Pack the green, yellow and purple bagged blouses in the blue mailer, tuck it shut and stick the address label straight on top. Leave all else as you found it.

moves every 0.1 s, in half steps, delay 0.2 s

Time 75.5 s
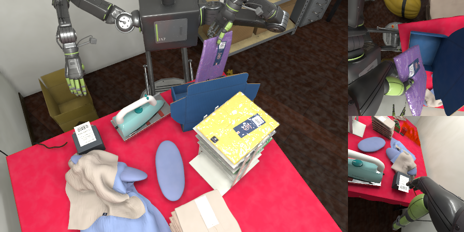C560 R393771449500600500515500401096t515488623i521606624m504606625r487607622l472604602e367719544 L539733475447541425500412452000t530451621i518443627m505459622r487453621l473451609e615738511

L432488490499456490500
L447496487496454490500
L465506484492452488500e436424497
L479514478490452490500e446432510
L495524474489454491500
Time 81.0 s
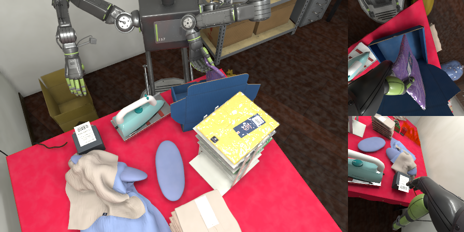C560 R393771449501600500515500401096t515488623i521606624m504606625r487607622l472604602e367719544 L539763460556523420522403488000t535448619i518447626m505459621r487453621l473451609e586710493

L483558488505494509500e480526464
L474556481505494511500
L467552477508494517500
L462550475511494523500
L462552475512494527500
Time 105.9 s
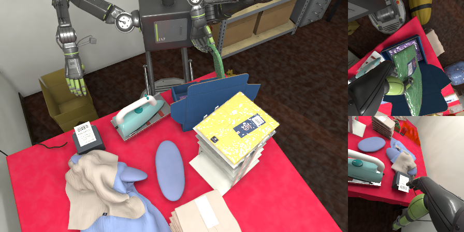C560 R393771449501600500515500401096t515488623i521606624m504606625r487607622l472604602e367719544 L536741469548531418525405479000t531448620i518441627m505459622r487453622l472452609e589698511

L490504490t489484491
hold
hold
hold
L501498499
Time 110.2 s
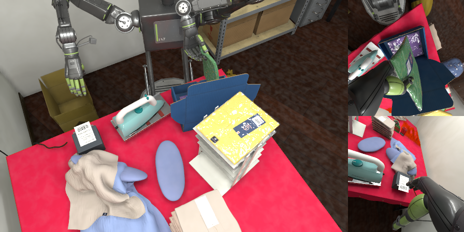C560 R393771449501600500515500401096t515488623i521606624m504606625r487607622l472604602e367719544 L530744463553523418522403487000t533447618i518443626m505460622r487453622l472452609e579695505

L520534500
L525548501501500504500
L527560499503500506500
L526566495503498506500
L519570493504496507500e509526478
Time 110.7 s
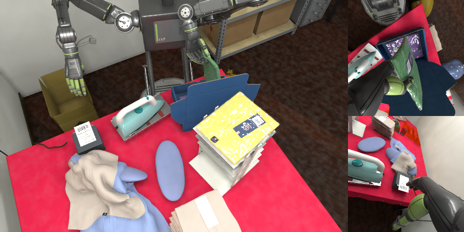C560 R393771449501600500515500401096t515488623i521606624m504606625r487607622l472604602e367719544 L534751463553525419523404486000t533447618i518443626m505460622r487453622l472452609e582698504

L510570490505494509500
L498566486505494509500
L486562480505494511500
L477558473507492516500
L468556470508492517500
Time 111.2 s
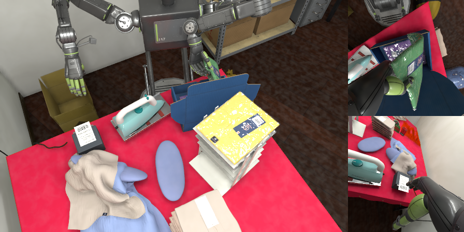C560 R393771449501600500515500401096t515488623i521606624m504606625r487607622l472604602e367719544 L537770460555531422530406484000t533447619i518443626m505460622r487453622l472452609e584705496

L465556469509494521500
L467556471511494526500e498540469
L470556474513494529500e508544476
L472558474515494533500e517552481
L477558475515494536500
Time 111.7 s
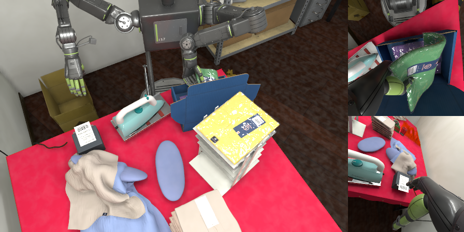C560 R393771449501600500515500401096t515488623i521606624m504606625r487607622l472604602e367719544 L528786452553547429547414479000t533448619i518444626m505460622r487453622l472452609e581715485

L481556477515494539500
L484550480513496540500
L486542483512496536500
L490532487509498527500
L493520493507498519500
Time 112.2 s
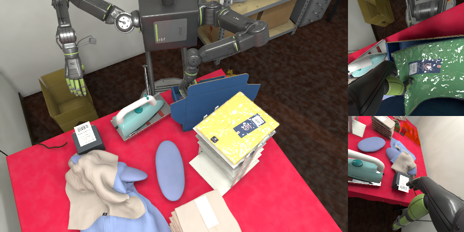C560 R393772449501600500515500401096t515488623i521606624m504606625r487607622l472604602e367719544 L521803446538571440572437471000t532449619i518444626m505460622r487453622l472452609e588731482

L497510497
hold
hold
L503498503
L503498503500500503500
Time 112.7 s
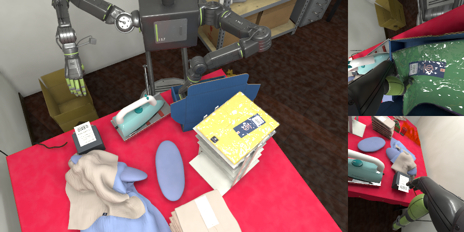C560 R393772449501600500515500401096t515488623i521606624m504606625r487607622l472604602e367719544 L519808444529578444581449470000t532449620i518444626m505460622r487453622l472452609e592738483

hold
hold
hold
L501498499500500500500
hold
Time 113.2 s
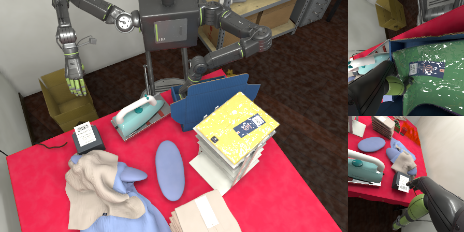C560 R393771449501600500515500401096t515488623i521606624m504606625r487607622l472604602e367719544 L519808444528578444581450470000t532449620i518444626m505460621r487453622l472452609e593738483

L501498501
hold
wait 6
Lt490483491
Lt488491496i502515494m499495501r500495501l499495501
Lt484512503i502499499m500480505r499483501l498485502
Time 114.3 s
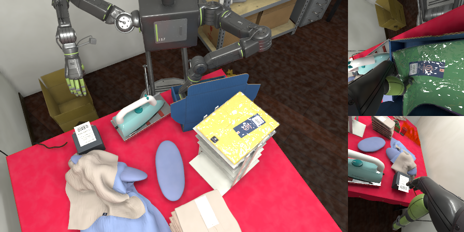C560 R393771449501600500515500401096t515488623i521606624m504606625r487607622l472604602e367719544 L519808444528578444581449470000t532449620i518444626m505460621r487453622l472452609e592738483

Lt483530505i502485500m500469505r499475500l499473500
Lt484531503i502479499m499469502r500477499l501478499
Lt491527500i502480498m499479498r501486499l502488499
Lt497511500i501486498m499491499r501493499l502493499
Lt500502500i501492499m500499500
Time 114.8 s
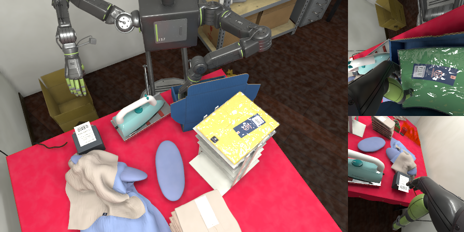C560 R393772449501600500515500401096t515488623i521606624m504606625r487607622l472604602e367719544 L519808444528578444581450470036t516478624i521427626m504427626r487427622l471426610e592738483

Li500497500
Lt501498500
Li500503500
L500492503i500504500
L498484507i500505501
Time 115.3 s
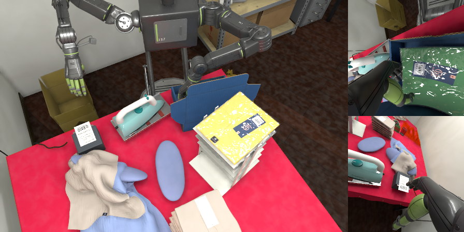C560 R393772449501600500515500401096t515488623i521606624m504606625r487607622l472604602e367719544 L519808444528578444581450470049t515484624i522416624m504423625r487423621l473421609e592738483

L497464514i500504501
L495444518i499504501e500464511
L498426518494504494500e495448515
L507414516490508487500i499503500
L525412512484512477500
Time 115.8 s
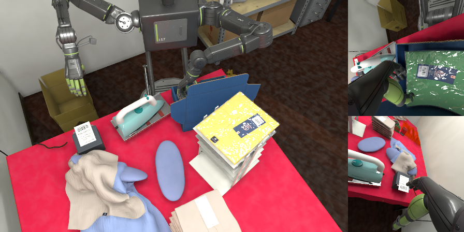C560 R393772449501600500515500401096t515488623i521606624m504606625r487607622l472604602e367719544 L518799447528578444581449470046t515484624i521422625m504423625r487423621l473421609e593734484

L547416505477518467500
L568420502474522461500i501499500
L583424501474526458500
L593428502477528461500e545474570
L596428502480530464500
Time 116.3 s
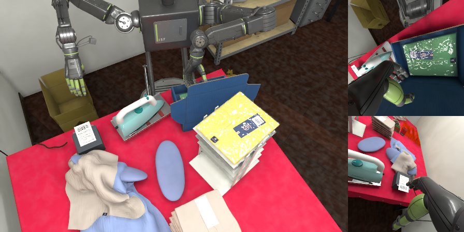C560 R393772449501600500515500401096t515488623i521606624m504606625r487607622l472604602e367719544 L529776448536557426558424470045t515484624i521424625m504423625r487423621l473421609e594719493

L600432501482530467500
L603436501485530470500
L606438498486532474500
L608442494488534476500
L611446486489536477500e547562590
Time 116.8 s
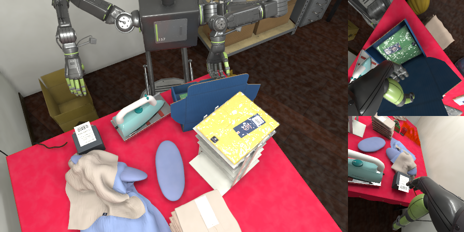C560 R393771449501600500515500401096t515488623i521606624m504606625r487607622l472604602e367719544 L556756448525532409524406474045t515484624i521423625m504423625r487423621l473421609e610720515

L609450479489540480500e533560581
L608456466489546483500
L603460452490550487500
L588470430490556493500
L567478411489560497500
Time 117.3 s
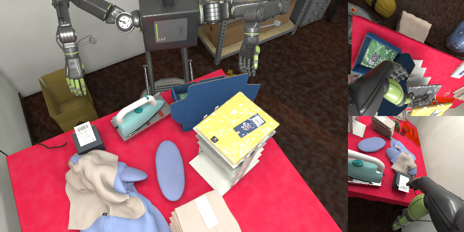C560 R393771449501600500515500401096t515488623i521606624m504606625r487607622l472604602e367719544 L585742442494520402498402481045t515484624i521423625m504423625r487423621l473421609e622737537

L541486395486558502500
L513494386486556508500
L489500389488548511500e473472405
L474502400490538512500e467482399
L474500426493526510500e469494419
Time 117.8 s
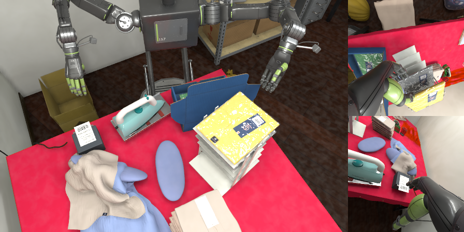C560 R394771449500600500515500401096t515488623i521606624m504606625r487607622l472604602e367719544 L596738417445508417494400495045t515484624i521423625m504423625r487423621l473421609e620738528

L479502451496518507500e475500441
L488498476
L494498494499502501500
hold
hold
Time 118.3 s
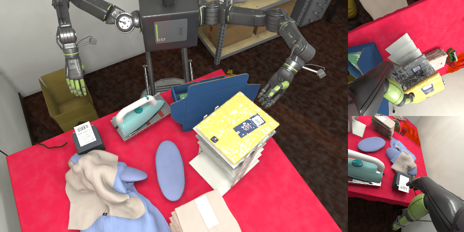C560 R393772448501600500515500401096t515488623i521606624m504606625r487607622l472604602e367719544 L590738403430501428500400500045t515484624i521423625m504423625r487423621l473421609e613735509

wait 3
L500498503
hold
hold
L490498493
L479498481
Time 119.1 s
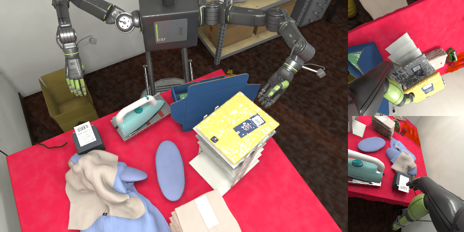C560 R393771449501600500515500401096t515488623i521606624m504606625r487607622l472604602e367719544 L590738403431500428500400500045t515484624i521423625m504423625r487423621l473421609e613735510

L467500468
L460502458
L457500458
L460498461
L471498472
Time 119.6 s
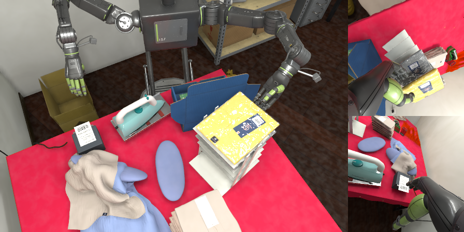C560 R393771449501600500515500401096t515488623i521606624m504606625r487607622l472604602e367719544 L584738397430500428500400500045t515484624i521423625m504423625r487423621l473421609e610734504

L483500483
L493498493
hold
hold
hold
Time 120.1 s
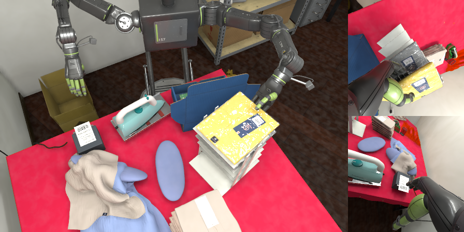C560 R393771448501600500515500401096t515488623i521606624m504606625r487607622l472604602e367719544 L577739389430500428500400500045t515484624i521423625m504423625r487423621l473421609e605734497

hold
hold
hold
L503498503
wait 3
Lt500495500i500505500m500505500r500505500l500504500
hold
Li500505500m500505500l500504500
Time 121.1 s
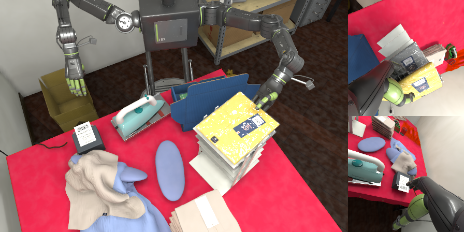C560 R393771449501600500515500401096t515488623i521606624m504606625r487607622l472604602e367719544 L577738390431500428500400500045t515484624i521423625m504423625r487423621l473421609e605734497

Lt500496500i500505500m500505500r500505500l500504500
Lt500496500i500505500m500505500l500504500
Li500505500m500505500r500504500l500504500
Lt500496500i500505500m500505500r500504500l500504500
Lt500496500i500505500m500505500r500504500l500505500
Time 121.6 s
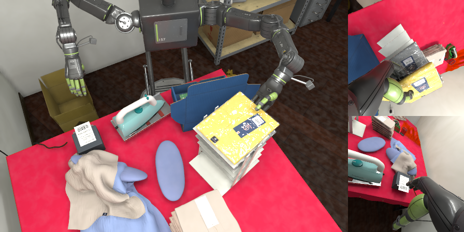C560 R393771449501600500515500401096t515488623i521606624m504606625r487607622l472604602e367719544 L577738390431500428500400500030t515477624i521432625m504432625r487431621l473428609e605734497

Lt500496500i500505500m500505500r500504500l500505500
Lt500496500i500505500m500505500r500504500l500505500
Lt500496500i500506500m500505500r500504500l500505500
Lt500496500i500506500m500506500r500504500l500505500
Lt500496500i500506500m500506500r500505500l500506500
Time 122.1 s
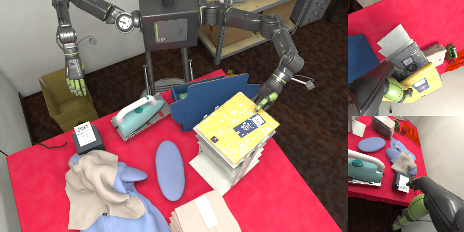C560 R393771449501600500515500401096t515488623i521606624m504606625r487607622l472604602e367719544 L577738389431500428500400500017t515471624i521439626m504439626r487437621l472435609e605734497

Lt500496500i500506500m500506500r500505500l500506500
Lt500494500i500507499m500506499r500505500l500506500
Lt500493500i499508499m500507499r500505500l500506500
Lt500496499i499509498m500507499r500505500l500506500
Lt500497499i499504499m500507499r500505500l500506500
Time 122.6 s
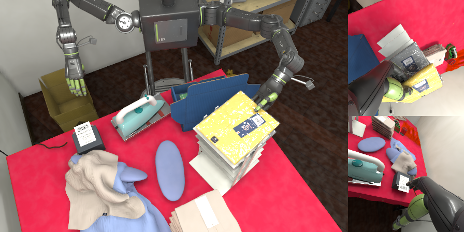C560 R393771449501600500515500401096t515488623i521606624m504606625r487607622l472604602e367719544 L577738389431500428500400500008t515469625i522445627m504446626r487444621l472444610e605734497

Lt501482495i499510496m500504497r500507500
Lt503469490i499515494m501506496
Lt505461484i498518492m501507495
L500498503t505462484i498517492m501508496
hold
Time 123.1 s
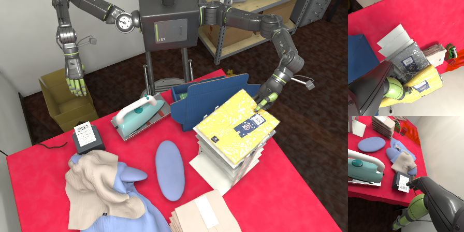C560 R393771449501600500515500401096t515488623i521606624m504606625r487607622l472604602e367719544 L577738389431500428500400500000t513466625i523451625m504451625r487452622l472451610e605734497

Li497518492m501510495
hold
hold
hold
hold
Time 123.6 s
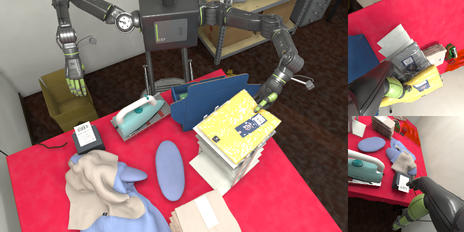C560 R393771449501600500515500401096t515488623i521606624m504606625r487607622l472604602e367719544 L577738390430500428500400500000t514463625i521449626m505449626r487452622l472451610e605734497

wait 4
L504498504
L511496509
L524494516
L536492524
L547492532
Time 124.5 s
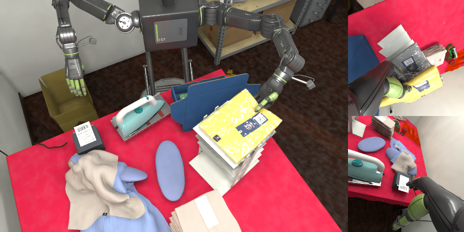C560 R393772448501600500515500401096t515488623i521606624m504606625r487607622l472604602e367719544 L578738391430500428500400500000t514463625i521449626m505449626r487452622l472451610e606734498

L557488537
L563486543
L564482544
L568480546500502500500e512494530
L568480548
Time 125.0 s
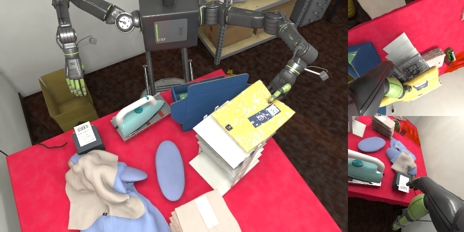C560 R393771449501600500515500401096t515488623i521606624m504606625r487607622l472604602e367719544 L593736400430500428500400500000t514464625i521449626m505450625r487452622l472451610e610735504

L567482553t505466484
L564484555
L564486555
L562488557
L559492559
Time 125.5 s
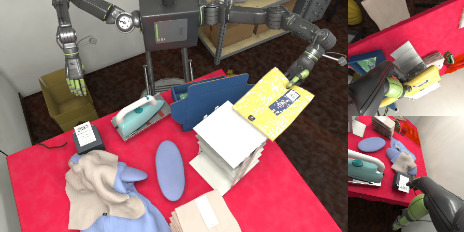C560 R394771449501600500515500401096t515488623i521606624m504606625r487607622l472604602e367719544 L611732414430500429500400500000t514464625i521449626m505449626r487452622l472451610e614734512

L556494562
L552496566501500499500
L548496571504498496500
L545496573503498494500
L543496575503500494500
